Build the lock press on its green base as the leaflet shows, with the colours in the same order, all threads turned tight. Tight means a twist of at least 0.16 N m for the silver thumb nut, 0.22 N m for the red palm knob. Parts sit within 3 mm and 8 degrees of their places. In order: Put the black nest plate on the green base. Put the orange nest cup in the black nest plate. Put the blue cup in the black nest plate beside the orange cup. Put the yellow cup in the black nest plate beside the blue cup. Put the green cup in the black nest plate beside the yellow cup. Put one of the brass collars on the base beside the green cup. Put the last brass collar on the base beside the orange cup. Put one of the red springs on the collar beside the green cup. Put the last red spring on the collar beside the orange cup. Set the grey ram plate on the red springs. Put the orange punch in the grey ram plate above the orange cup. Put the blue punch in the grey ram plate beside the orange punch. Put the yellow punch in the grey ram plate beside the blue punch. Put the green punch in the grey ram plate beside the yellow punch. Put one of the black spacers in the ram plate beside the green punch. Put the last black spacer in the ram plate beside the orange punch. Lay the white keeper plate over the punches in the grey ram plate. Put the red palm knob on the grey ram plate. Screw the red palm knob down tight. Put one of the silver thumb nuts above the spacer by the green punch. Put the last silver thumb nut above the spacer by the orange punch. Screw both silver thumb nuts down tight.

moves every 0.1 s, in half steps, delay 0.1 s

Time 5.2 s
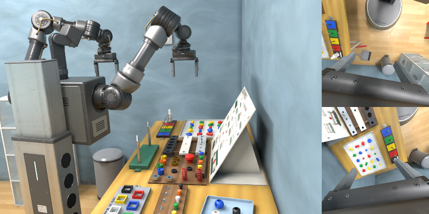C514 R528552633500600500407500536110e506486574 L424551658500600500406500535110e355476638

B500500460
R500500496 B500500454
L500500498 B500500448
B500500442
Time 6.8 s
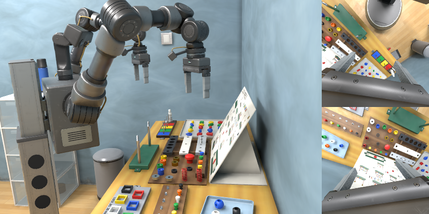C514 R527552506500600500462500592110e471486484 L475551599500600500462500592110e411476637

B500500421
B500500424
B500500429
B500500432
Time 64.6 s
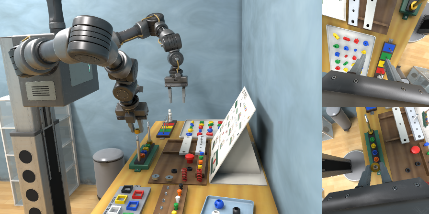C514 R472589528509587549598500483025e457500439 L515583619500600500401500517054e493485668

hold
hold
R500508500
R500516500
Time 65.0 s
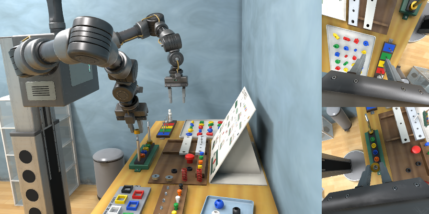C514 R472589528509587549598500483025e457501439 L515583619500600500401500517054e493485668

R500522500
R500528500
R500540500
R500552500
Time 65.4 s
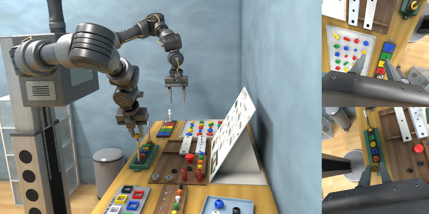C514 R472594529509587549598500483025e458505439 L515583619500600500401500517054e493485668

R500566500
R500578500e508558508
R502576500e504560508
R502566500e502554508
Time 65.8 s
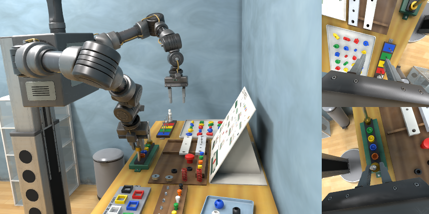C514 R472609528509587549599500483025e459516440 L515583618500600500401500517054e493485668

R502546500
R502526500
R502510500
hold
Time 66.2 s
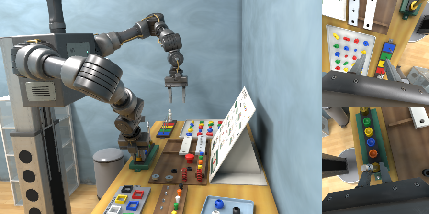C514 R472617528508587549599500483025e459524441 L515583619500600500401500517054e493485668

hold
R502500500500500500510
hold
hold
hold
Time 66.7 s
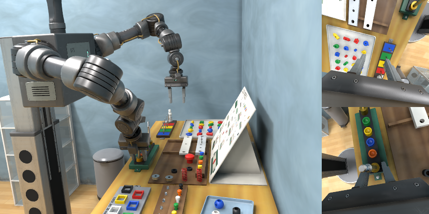C514 R473618528508587549599500483035e459525441 L515583619500600500401500517054e493485668

R498496502
R498486500
R500472500
R500444500
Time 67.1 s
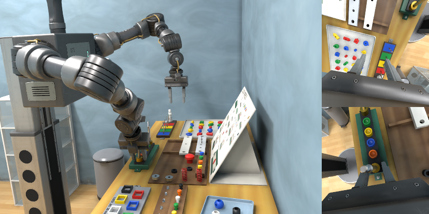C514 R472617529508587549599500483035e459524441 L515583619500600500401500517054e493485668

R500420500
R500400498e496416496
R502396496e492410498
R513408489e484416493
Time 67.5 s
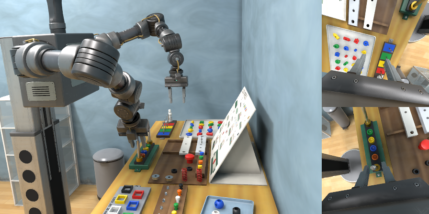C514 R473601528509586550599500483035e459512440 L515583619500600500401500517054e493485668

R523430479e477440485
R538468468
R551502459500500500500
R565530446
